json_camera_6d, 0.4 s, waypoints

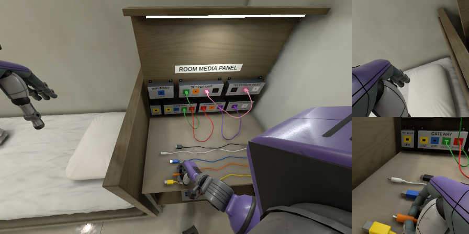R 9 268 546, -55 57 61, -5 -75 66, 1, tips 20 34 107, 19 55 108, 7 44 67, -10 41 58. L -320 -23 286, 0 70 72, 45 64 -62, 96, tips 15 12 123, 21 -106 124, 4 -106 125, -13 -107 122. Base. Head -27 46. Camera 1376, 0 -70 -72
{"right": {"position": [0.009, 0.268, 0.546], "rotation": [-0.834, -0.335, -0.438, -0.046, -0.750, 0.660], "gripper": 0.001, "thumb": [0.020, 0.034, 0.107], "index": [0.019, 0.055, 0.108], "middle": [0.007, 0.044, 0.067], "ring": [-0.010, 0.041, 0.058]}, "left": {"position": [-0.320, -0.023, 0.286], "rotation": [0.893, -0.324, 0.313, 0.450, 0.640, -0.622], "gripper": 0.096, "thumb": [0.015, 0.012, 0.123], "index": [0.021, -0.106, 0.124], "middle": [0.004, -0.106, 0.125], "ring": [-0.013, -0.107, 0.122]}, "base": [0.000, 0.000, 0.000], "head": [-0.467, 0.799]}

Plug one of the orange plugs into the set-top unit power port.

{"right": {"position": [0.045, 0.214, 0.557], "rotation": [-0.794, -0.454, -0.404, 0.049, -0.711, 0.702], "gripper": 0.000, "thumb": [0.020, 0.050, 0.098], "index": [0.022, 0.039, 0.098], "middle": [0.007, 0.044, 0.062], "ring": [-0.010, 0.042, 0.056]}, "left": {"position": [-0.320, -0.024, 0.286], "rotation": [0.893, -0.324, 0.313, 0.450, 0.640, -0.622], "gripper": 0.096, "thumb": [0.015, 0.012, 0.123], "index": [0.021, -0.106, 0.124], "middle": [0.004, -0.106, 0.125], "ring": [-0.013, -0.107, 0.122]}, "base": [0.000, 0.000, 0.000], "head": [-0.467, 0.799]}
